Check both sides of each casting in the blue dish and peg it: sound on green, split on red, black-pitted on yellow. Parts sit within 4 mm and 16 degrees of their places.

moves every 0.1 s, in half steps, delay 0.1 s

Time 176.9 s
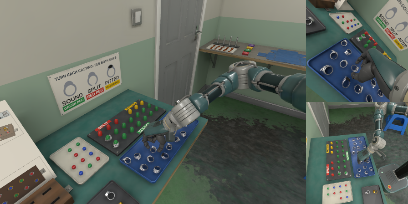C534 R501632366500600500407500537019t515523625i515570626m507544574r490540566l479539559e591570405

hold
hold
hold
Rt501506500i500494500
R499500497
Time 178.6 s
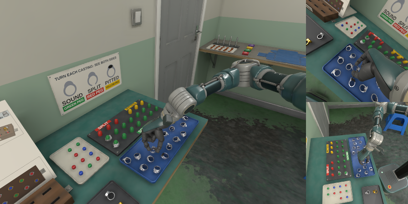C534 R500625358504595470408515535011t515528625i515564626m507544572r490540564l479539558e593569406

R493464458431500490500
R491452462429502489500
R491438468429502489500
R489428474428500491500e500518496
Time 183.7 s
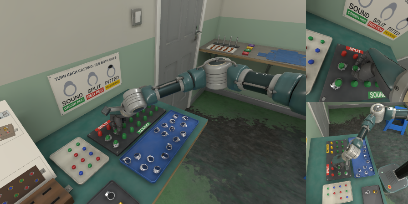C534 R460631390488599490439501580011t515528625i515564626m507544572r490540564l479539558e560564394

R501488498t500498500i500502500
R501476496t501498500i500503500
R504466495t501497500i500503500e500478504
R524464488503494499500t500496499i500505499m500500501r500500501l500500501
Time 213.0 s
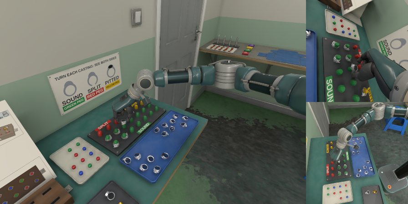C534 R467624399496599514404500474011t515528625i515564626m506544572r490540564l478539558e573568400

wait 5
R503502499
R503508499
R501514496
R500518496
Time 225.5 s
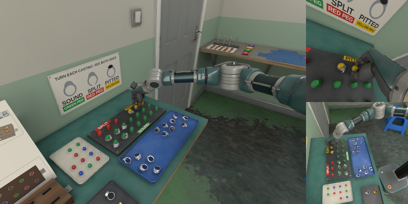C534 R478631438487599492439498579012t515527625i515563626m507543571r491540564l479540558e580571402

R501486496t500498500i500502500
R501476498t500497500i500503500
R504466495500502500500t500495500i500507500m500500501r500500501l500500501
R521466480501508498500t500497500m500500502r500500502
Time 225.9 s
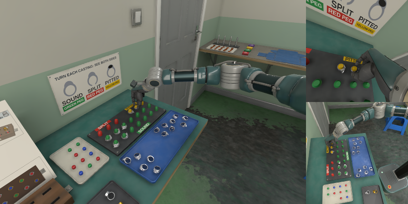C534 R478628438487599492439498579015t515525625i515565626m507543571r491540564l479540558e580570403

R539470460501514496500t500501500i500503500e537480515
R560482440503520493500t500502500m500500502l500499501
R574492426502524490500
R582500416503528488500i500500499
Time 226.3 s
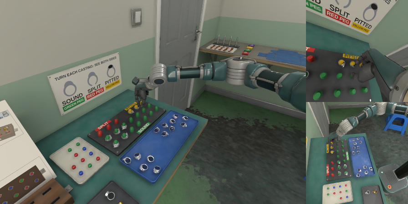C534 R485623431489599495447498585019t515523625i515570626m507543573r491540565l479540559e587566406

R586502411503532488500
R586508413503532488500e528502505
R581514420503528488500e518502503
R567518434502522490500e506502500
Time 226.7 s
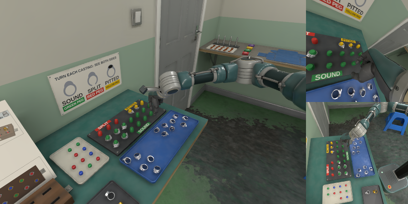C534 R503623414495600498467500594018t515524625i516570625m507543574r491540565l478539559e596566407

R550518449501518492500e503508499
R529512470
hold
R501500496
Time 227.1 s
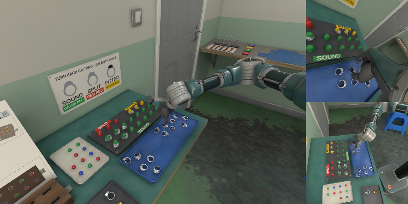C534 R514626404499600500479500598018t515524625i516570625m507543574r491540565l478539559e597567407

hold
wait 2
R499510497
R499522497
R499528497
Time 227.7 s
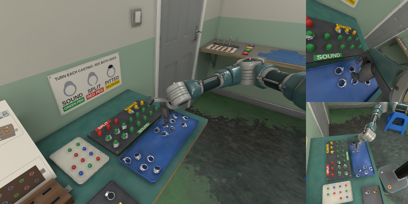C534 R514627404500600500479500598018t515524625i516570625m507543574r491540565l478539559e597567407

R501524498
R501518496
R501512496
R501506498
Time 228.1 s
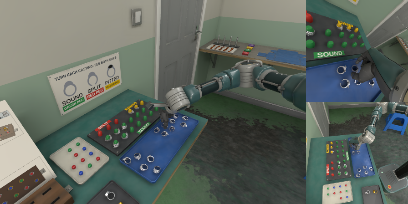C534 R513633404500600500479500598018t515524625i516570625m507543574r491540565l478539559e596570407

hold
hold
hold
R503498499500488500500
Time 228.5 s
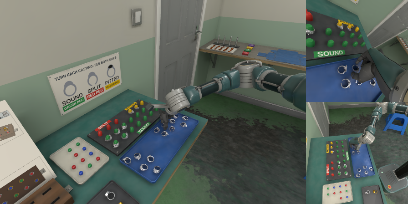C534 R513634404500600500479500598018t515524625i516570625m507543574r491540565l478539559e596570407

R503498499500476500500
R503498499500480500500
hold
hold
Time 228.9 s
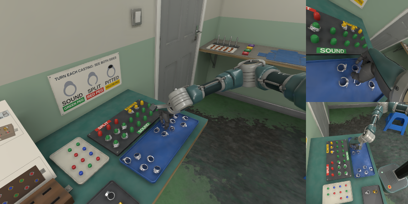C534 R514633404500600500467500595018t515524625i516570625m507543574r491540565l478539559e599569407

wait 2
Rt500506500i500497500
hold
Rt500505500i500496500
Rt500505500i500496500
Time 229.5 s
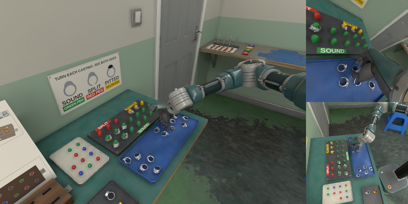C534 R514633404500600500467500595013t515528625i516568625m507543574r491540565l478539559e600569407

Rt500504500
Rt500501500i499500500
Rt500502499i500499500m500500499
Rm500500498r499500499l500500499
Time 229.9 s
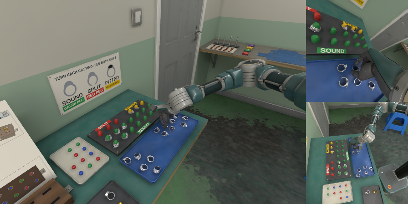C534 R514633404500600499467500595010t515530625i515567625m507543574r491540565l478539559e600569407

R501494498t500503499i500497499
R501484496m500500498r500501498l501501498
R493472491494498504500
R479462481483496511500
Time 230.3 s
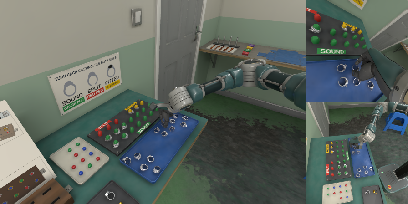C534 R513631404500600499467501595009t515531624i515566625m507543572r490540564l479539558e600569407

R463458468467494517500
R448458456454490523500e507486503
R441456449446488528500e507486503
R438452444441488530500
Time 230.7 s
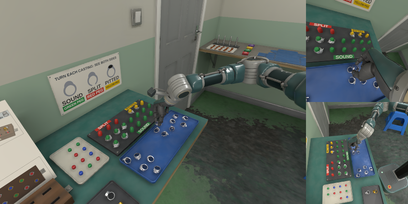C534 R504623396487595473461520590009t515531624i515566625m507543571r490541563l479540557e601566408

R441442442438488532500
R443428443437486533500
R448414447437488535500
R454402454437488533500
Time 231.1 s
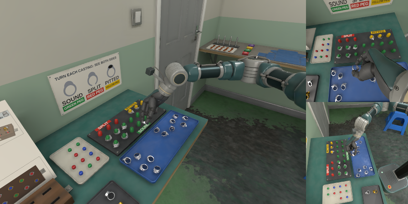C534 R491609383472570434445545570009t515531624i515566625m507543571r490541563l479540557e601566408

R462392461437488533500
R469380470437486533500
R477374482439486534500
R484372492442488533500
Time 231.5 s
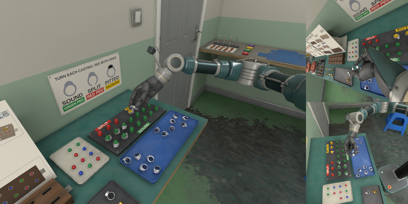C534 R483584375468526409428555541009t515531624i515566625m507543571r490541563l479540557e600570407

R490384498449490527500e480520492
R497404503457490522500e481516493
R500436504473494515500
R502472501
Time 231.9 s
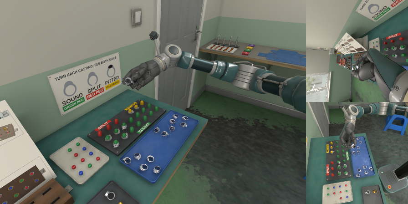C534 R481560375473489404416551518009t515531624i515566625m507543571r490541563l479540557e596573406

R501492496497498503500
hold
R501502496
hold
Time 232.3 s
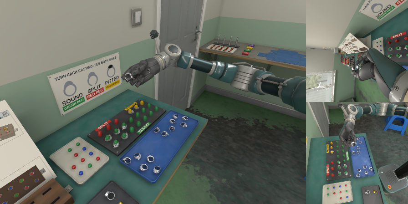C534 R481558376475485404414549515009t515531624i515566625m507543571r490541563l479540557e595575405

R499512502505502498500
R496532509516502493500
R495556519530504490500
R492576531541504488500
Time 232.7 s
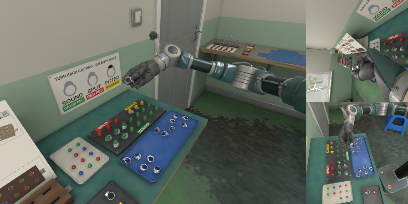C534 R481563378473493404416551520009t515531624i515566625m507543571r490541563l479540557e595574405

R492590542548504487500
R492594553552506484500
R497592563553506484500
R500588571553506484500e490482503
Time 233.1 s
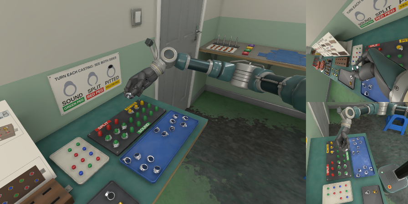C534 R479584388471529409423549540009t515531624i515566625m507543571r490541563l479540557e594572406

R502582578554506483500
R504574583556508483500
R506568588555506485500
R511562592553506484500
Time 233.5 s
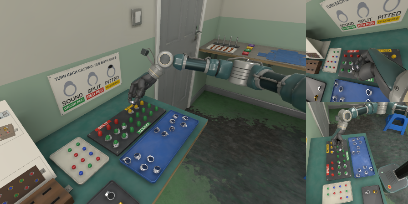C534 R479602406473565429430538561009t515531624i515566625m507543571r490541563l479540557e591569406

R511552597554506483500
R512544599556506483500
R512538599555506485500e479486498
R514534596551506486500
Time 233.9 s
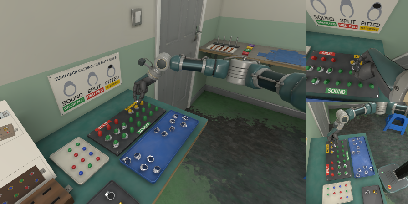C534 R482614429480590460436519574009t515531624i515566625m507543571r490541563l479540557e588567406

R512530584546506488500
R510532566536504490500
R507528542524504494500
R504522517512502498500
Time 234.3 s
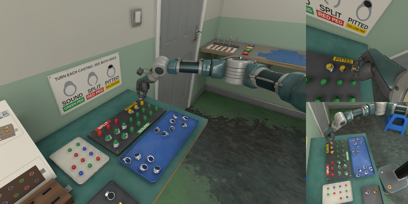C534 R485622447488599488440502580009t515531624i515566625m507543571r490541563l479540557e585566405

R502514501
hold
hold
hold
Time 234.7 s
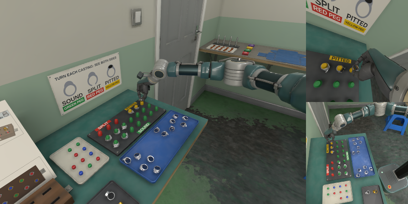C534 R485625449488599491440500580009t515531624i515566625m507543571r490541563l479540557e584567404

R500502494
R501508492
R503514493
R502516494
R501518496
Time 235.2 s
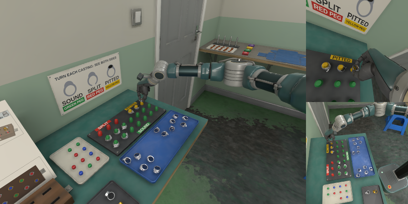C534 R485626448488599491440500580009t515531624i515566625m507543571r490541563l479540557e584568404

R501518496
R501512498
R501506498
R501502496
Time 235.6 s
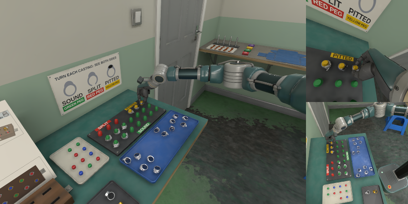C534 R485630448488599491440500580009t515531624i515566625m507543571r490541563l479540557e584570404

hold
hold
hold
R501496496t499502500i500499500
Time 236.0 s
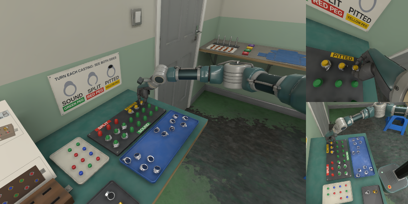C534 R485631448488599491440500580009t515530624i515566625m507543571r490541563l479540557e584570404

R501494496t500499500i500499500
R501490498i500501500
R501486498t500498500i500502500
R501476496t500498500i500503500
